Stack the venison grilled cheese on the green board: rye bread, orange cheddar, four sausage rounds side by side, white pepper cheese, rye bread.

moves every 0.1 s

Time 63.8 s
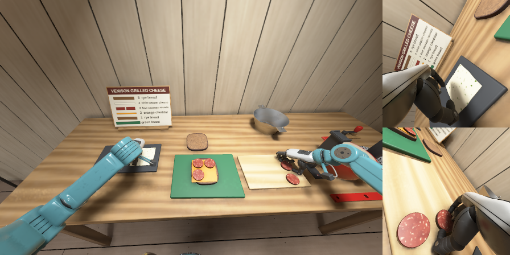C541 R613635336500600501447499585029t516517607i516578608m506544574e622573248 L436622341467594505505507400024t516480607i516426608m506456574e402599267

Rm500500498
R500502499
R500495499
R500488499
R500482500
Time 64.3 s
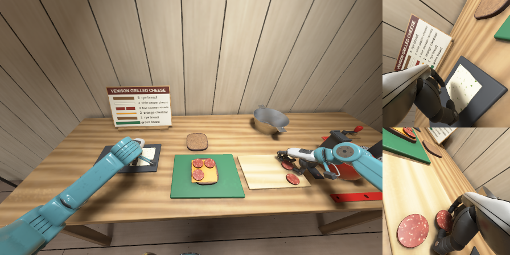C541 R613633336500600501446499584029t516517607i516578608m506544573e623572247 L436622341467594505505507400024t516480607i516426608m506456574e402599267

R500480500
R500480500
R500483500
R500490500
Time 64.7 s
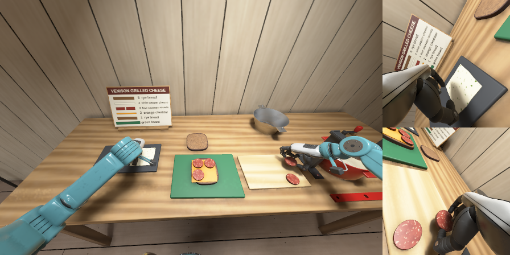C541 R613624336500600501446499584029t516517607i516578608m506544573e625569246 L436622341467594505505507400024t516480607i516426608m506456574e402599267

R500496500
hold
hold
hold
R492498499
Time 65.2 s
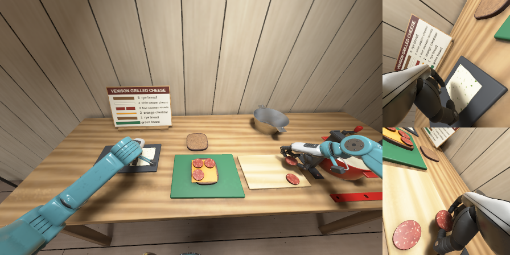C541 R613624336500600501446499584029t516517607i516578608m506544573e625568246 L436622341467594505505507400024t516480607i516426608m506456574e402599267

R482496497500499500500
R470493495500498500500e503496497
R460491494500497500500e503495498
R452489494500496500500
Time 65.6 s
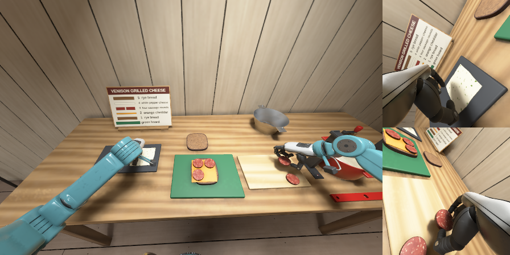C541 R602621334500600501444499583029t516517607i516578608m506544573e626567245 L436622341467594505505507400024t516480607i516426608m506456574e402599267

R447490492500496500500
R445491492500496501500
R445492491499496501500
R444495492499495501500
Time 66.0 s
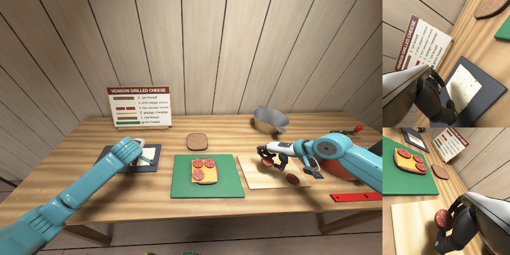C541 R579617331500600501440499580029t516517607i516578608m506544573e624569247 L436622341467594505505507400024t516480607i516426608m506456574e402599267

R444497492500495500500
R444498492500495500500
R444500491500495501500
R444502492500495501500
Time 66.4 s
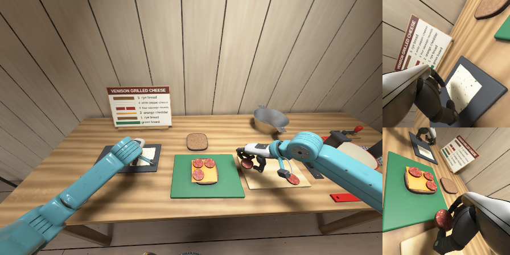C541 R556617327499600500434499575029t516517607i516578608m506544573e618574254 L436622341467594505505507400024t516480607i516426608m506456574e402599267

R445505492500496500500
R446506492500496500500
R449508492500496500500e474514520
R456508493500496500500
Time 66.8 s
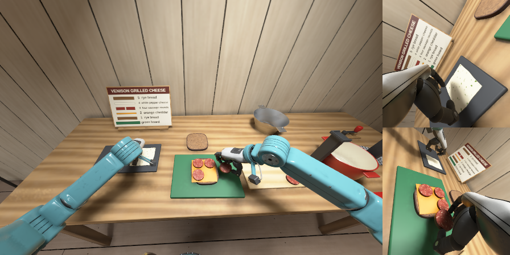C541 R533619324499600500430499571029t516517607i516578608m506544573e608581263 L436622341467594505505507400024t516480607i516426608m506456574e402599267

R465509495501497500500
R476514496
R485518497
R492520499
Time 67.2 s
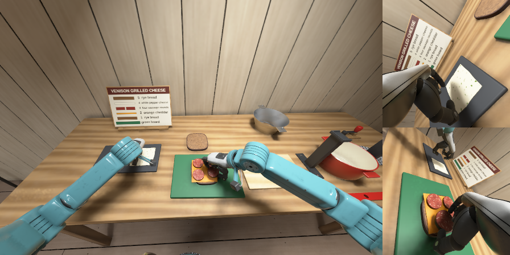C541 R522625322500600501428499569029t516517607i516578608m506544573e600585266 L436622341467594505505507400024t516480607i516426608m506456574e402599267

R496518500
R499511500t500500501
Rt500497502i500502502m500500501
Rt499496503i499503503m500500502
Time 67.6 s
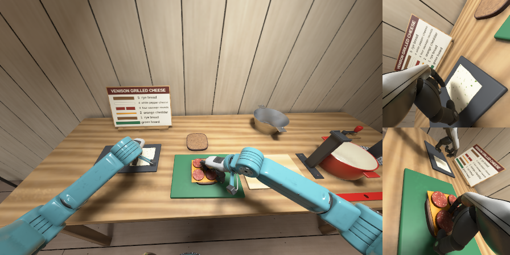C541 R521630322499600501428499569030t516516608i516578608m506544573e599588265 L436622341467594505505507400024t516480607i516426608m506456574e402599267

Ri499503503
hold
hold
hold
R501491500 L500512500498500500500
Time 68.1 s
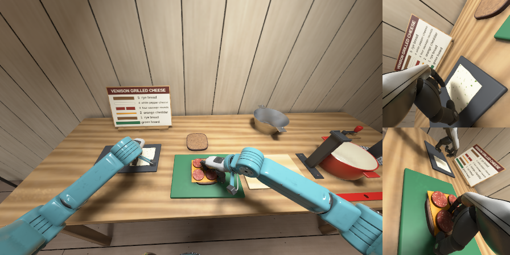C541 R521629322499600501428499569034t515513610i515581611m506544574e599588265 L436622341467594505505507400024t516480607i516426608m506456574e402599267

R503481500 L500523500497501499500
R507477499501500500500 L500527500
R511478497503501501500 L500523500499501499500
R516481495508504502500 L500519500
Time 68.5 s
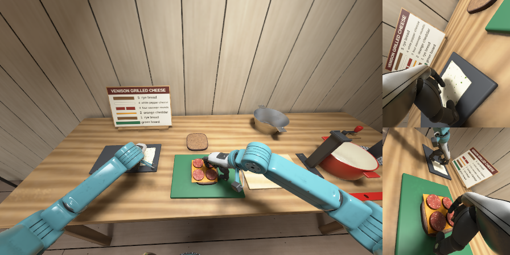C541 R524621321499600503428497570034t515513610i515581611m506544574e602585265 L436631341468595503504504400024t516480607i516426608m506456574e402600264

R521483493513506503500 L500516500
R528481493516507503500 L500510499
R534478494515508503500
R540477500510510501500 L499505500499500500500t501500501i500501500
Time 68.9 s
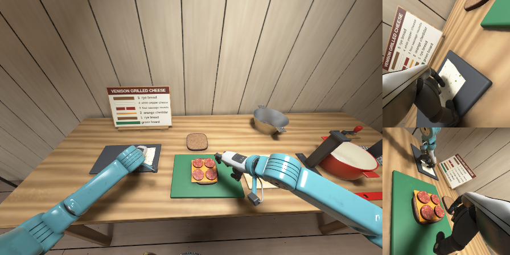C541 R535613320496597524436479574034t515513610i515581611m506544574e613583253 L436635342468595503503504400024t516479606i516426607m506456574e403601263

R545477504504512500500
R549478502501513499500
R550480496501512499500e527468473 Lt501500501
R548484485502512500500e528463463
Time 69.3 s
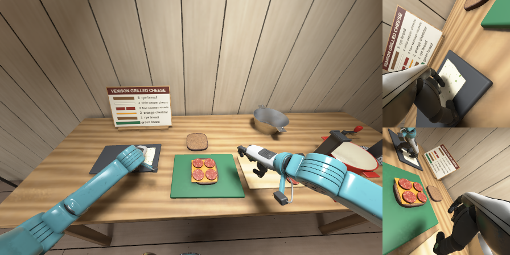C541 R555603320501596528450476583034t515513610i515581611m506544574e624572242 L436635342468595503504504400024t516480606i516426607m506456574e403601263

R544487478503511500500 Lt502500501
R534491478503508500500 L500505499t501501501
R523494483502505500500 Lt501498500i501503499m500500499
R511498491501503500500 Lt501497500i501505499m500500497
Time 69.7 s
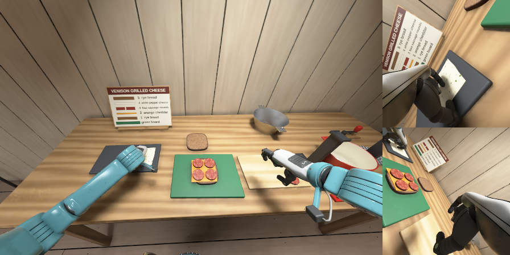C541 R570599311504595532460472587034t515513610i515581611m506544574e633557227 L436635342468595503504504400023t516480606i516426607m506456574e403601263

Lt501496500
Lm500500497
R500500501 Lm500500497
Lt501499501i500501501m500500497
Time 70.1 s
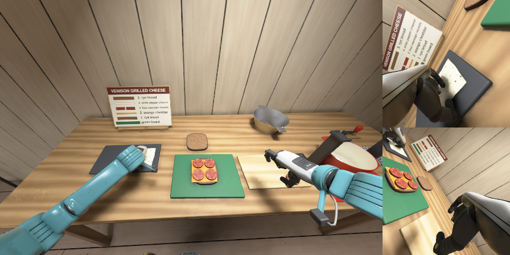C541 R571599310504595532461472588034t515513610i515581611m506544574e633555225 L436635341468595503504504400020t516477605i517429606m506456570e403601263

Lm500500497
hold
Lm500500501
hold
Lt501497500i500504500m500500503
Lt502491498i502509497m499500500
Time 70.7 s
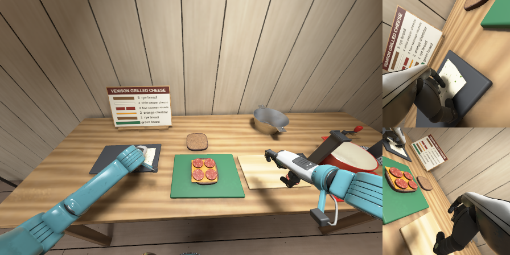C541 R571599311505595532461472588034t515513610i515581611m506544574e633555225 L436635342468595503503504400019t516476605i517429607m506456569e403601263

Lt502485496i502515495m500500498
Lt502486496i502514495m500500497
Lt502489497i502510497m500500497
Lt501493499i501507499m500500497
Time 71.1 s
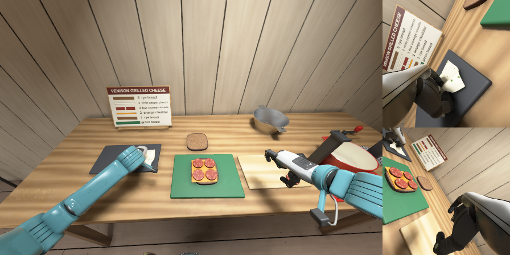C541 R571599310505595532461472588034t515513610i515581611m506544574e633555225 L436635341468595503504504400000t518461602i519443602m506456566e403601263

L500498500t501494499i501506500m500500497
L500492501t501494498i501508499
L500486503t501492497i501510497m500499498
L500482505t501493498i501508498
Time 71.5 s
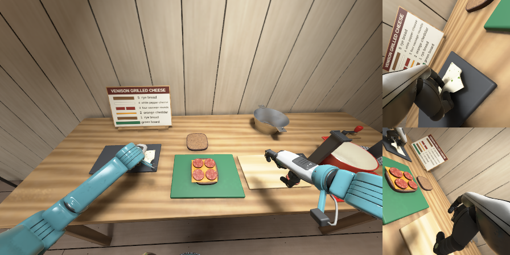C541 R571599310505595532461472588034t515513610i515581611m506544574e633555225 L436631342468595502503503400000t518460604i519444605m506456564e403601264

L500482506t501496499i501505499m500499498
L500482506i501505499
L500480509
L499478512502500500500
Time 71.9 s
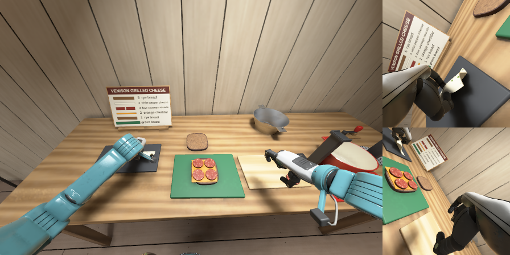C541 R571599310505595532461472588034t515513610i515581611m506544574e633555225 L436623346468595503503504400000t518461605i519444606m506455562e403599268

L499473517503500500500t501495498i501506498
L499466523504500501500m500500501
L500464525504500500500t501494498
L500468521503500500500e504486522
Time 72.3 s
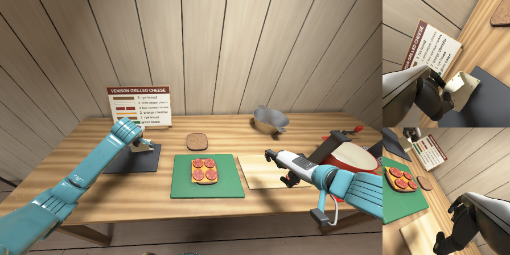C541 R571599310505595532461472588034t515513610i515581611m506544574e633555225 L436611354468594507503509400000t518462605i519445607m506455563e406595277

L499478514502500500500
Li501506497
L500498502
hold
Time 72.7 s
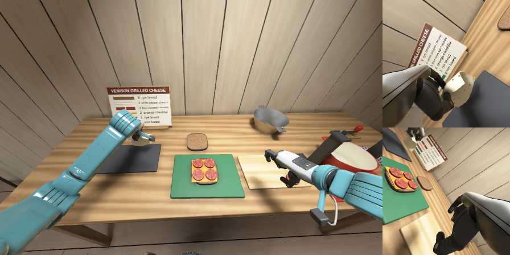C541 R571599310505595532461472588034t515513610i515581611m506544574e633555225 L436606357468594509503510401000t518461606i520445607m506455563e406592281

L500500500
hold
hold
hold
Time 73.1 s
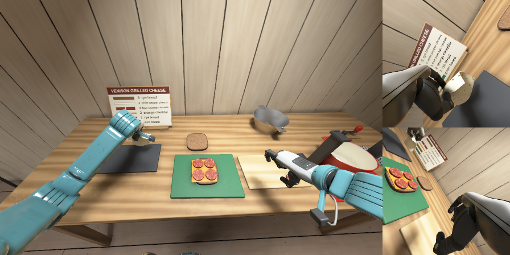C541 R571599310505595532461472588034t515513610i515581611m506544574e633555225 L436606357468594509503510401000t518461606i520445607m506455563e406592281

hold
hold
hold
hold
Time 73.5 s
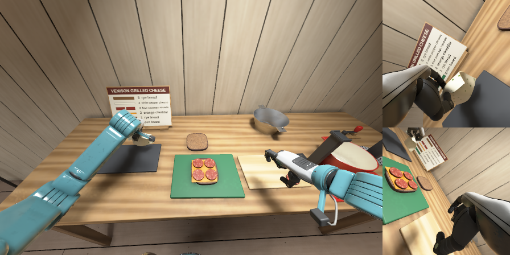C541 R571599310505595532461472588034t515513610i515581611m506544574e633555225 L436606357468594509503510401000t518461606i520445607m506455563e406592281

hold
hold
hold
hold
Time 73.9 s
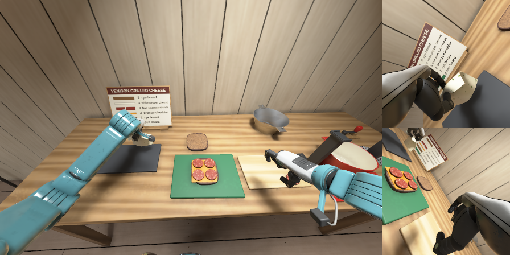C541 R571599310505595532461472588034t515513610i515581611m506544574e633555225 L435606357468594509503510401000t518461606i520445607m506455563e406592281

hold
hold
hold
hold
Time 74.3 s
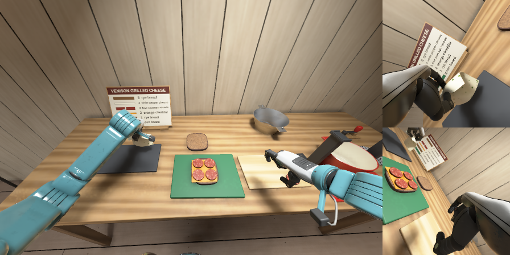C541 R571599310505595532461472588034t515513610i515581611m506544574e633555225 L435606357468594509503510401000t518461606i520445607m506455563e406592281

hold
hold
hold
hold
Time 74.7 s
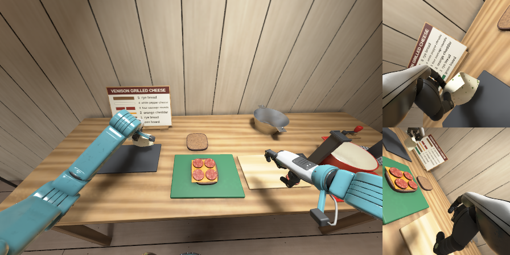C541 R571599310505595532461472588034t515513610i515581611m506544574e633555225 L436606357468594509503510401000t518461606i520445607m506455563e406592281

L512497495501506500500
L525493491501513499500
L534490488501517499500
L537490488501518499500
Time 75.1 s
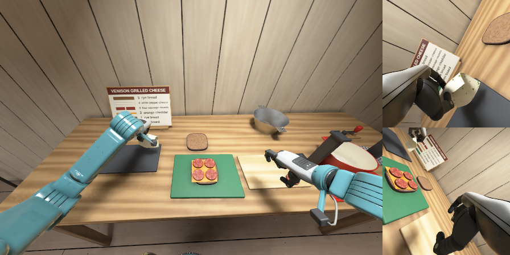C541 R571599310505595532461472588034t515513610i515581611m506544574e633555225 L446603354471594516485512402000t518461606i520445607m506455563e407593280

L539490488501519499500
L541491487501519498500
L541492487501519498500
L539493487501519498500
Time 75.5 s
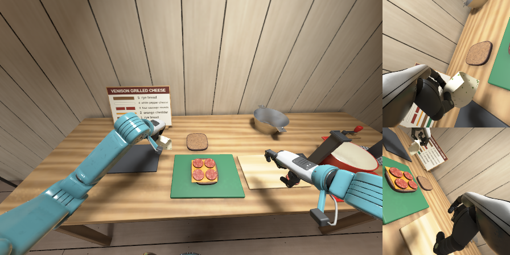C541 R571599310505595532461472588034t515513610i515581611m506544574e633555225 L463599349478594525459514410000t518461605i520445608m506455563e410594282

L537494488501519498500
L534495490501519499500
L533497490500519499500t500494497
L533497489500519498500
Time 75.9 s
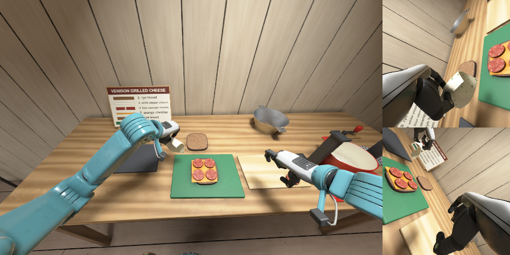C541 R571599310505595532461472588034t515513610i515581611m506544574e633555225 L478597345487594530437516424000t518461605i520445608m506455563e414594284

L534498489500519498500
L535498489500519498500
L535499490500519499500
L534500490500519499500
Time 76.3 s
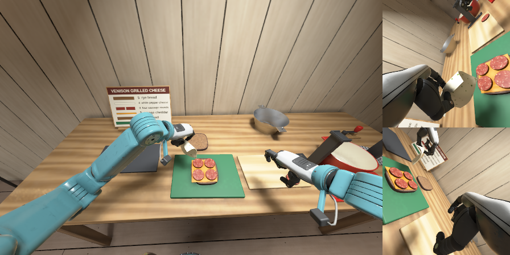C541 R571599310505595532461472588034t515513610i515581611m506544574e633555225 L493597341497594533419517444000t518461605i520445608m506455563e418594287

L535500489501519498500
L537501489500519498500
L539502488500519499500
L540504488500519499500t501493497i501508496
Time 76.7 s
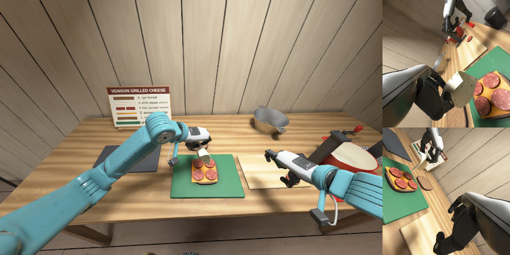C541 R571599310505595532461472588034t515513610i515581611m506544574e633555225 L509598336508594532407518468000t518461605i520444608m506455563e425593290

L539505488500519499500t500494497i500507496
L537505489500519499500t501492496i501508495
L534504490500518498500t500491495i501510494
L530506491500517498500t501491496i502509495
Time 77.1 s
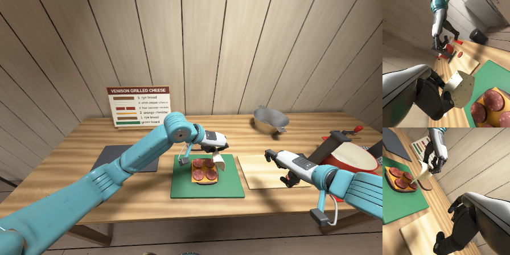C541 R571599310505595532461472588034t515513610i515581611m506544574e633555225 L523599332516594530402520491000t518461605i519445608m506455563e433591293

L516510494500512499500t501491495i502510494
L502516497500507500500t500494497i501507496m500500499
L489520498i501507496
L482522499
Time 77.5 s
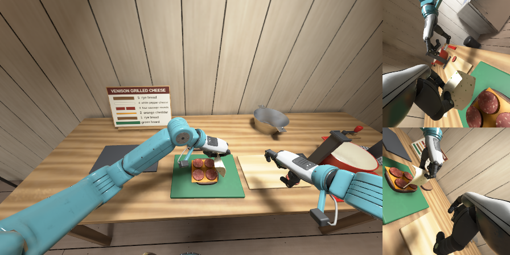C541 R571599310505595532461472588034t515513610i515581611m506544574e633555225 L525606330520594527402520503000t518461605i519445608m506455562e433592292

L479521501
L478519501
L478519501m500500501
L478520501
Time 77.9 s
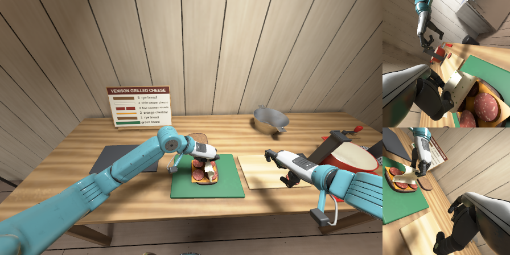C541 R571599310505595532461472588034t515513610i515581611m506544574e633555225 L516615330520594527402520503000t518461605i519445608m506455562e424595287

L479522501
L481523500
L483522501
L485519501
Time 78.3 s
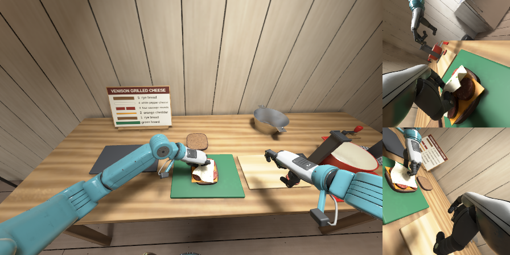C541 R571599310505595532461472588034t515513610i515581611m506544574e633555225 L508624330521594527402520503000t518461605i519445608m506455563e417597282

L490512500t500498499i501503498m500500502
Lt499507502i499495499m500501504
Lt499512501i499489500m500503508
Lt499512501i498489500m500501509
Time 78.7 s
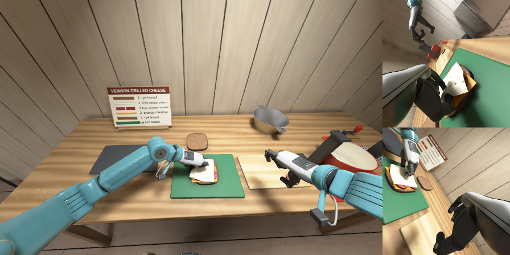C541 R571599310505595532461472588034t515513610i515581611m506544574e633555225 L506626330520594527402520503003t518466606i518440607m506457567e415597281

hold
Lt500503500m500499504
hold
hold
hold
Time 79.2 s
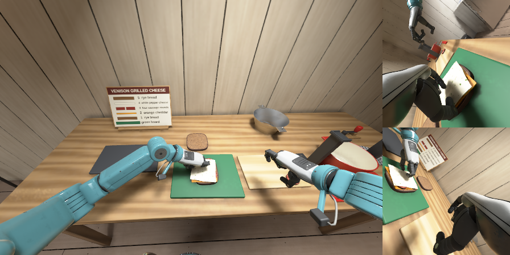C541 R571599310505595532461472588034t515513610i515581611m506544574e633555225 L506626330520594527402520503014t517473606i517432608m506457574e415597281

L495493500
L489485501
L487477503
L490474505500499500500t500503500i500497500
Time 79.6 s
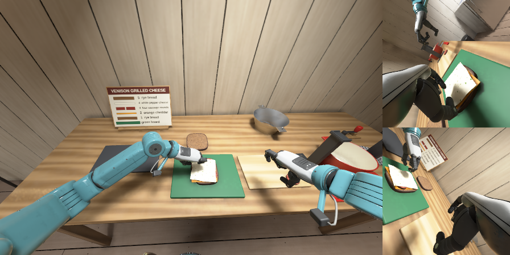C541 R571599311505595532461472588034t515513610i515581611m506544574e633555225 L502619331520594528402520503014t518474606i517432608m506457574e412595282

L493480510500494500500t499504500
L495489516500487500500
L496495522500484500500
L496499525500483500500
